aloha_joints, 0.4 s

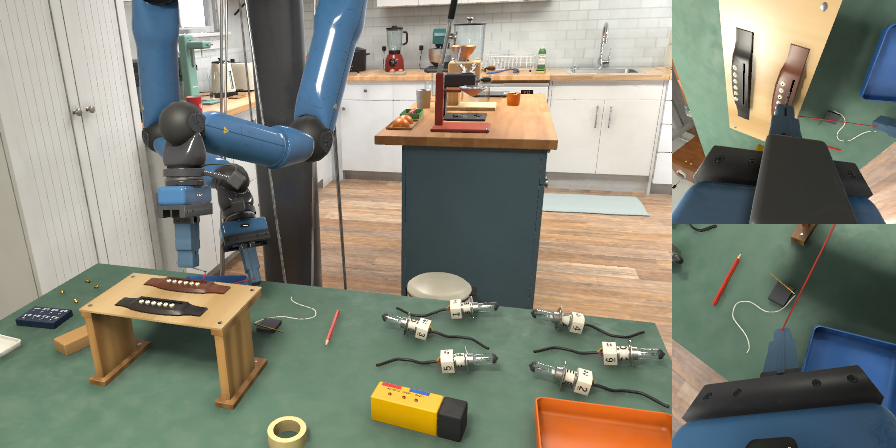R joints -52 -17 103 -16 -49 -155, 350 50 861, 54 34 -77, 54 -84 0, 0. L joints -28 18 93 -9 -98 -68, 541 7 983, 26 4 -96, -96 8 -26, 1. Torso joints 790. Base. Camera 1351 414 1350, -92 -18 -34, -18 98 -3
[-0.494, 0.316, 1.618, -0.159, -1.717, -1.190, 0.01, -0.899, -0.299, 1.790, -0.280, -0.851, -2.697, 0.00, 0.790, 0.000, 0.000, 0.000]

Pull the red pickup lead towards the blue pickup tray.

[-0.513, 0.320, 1.562, -0.188, -1.678, -1.165, 0.00, -0.932, -0.317, 1.821, -0.246, -0.901, -2.734, 0.00, 0.790, 0.000, 0.000, 0.000]
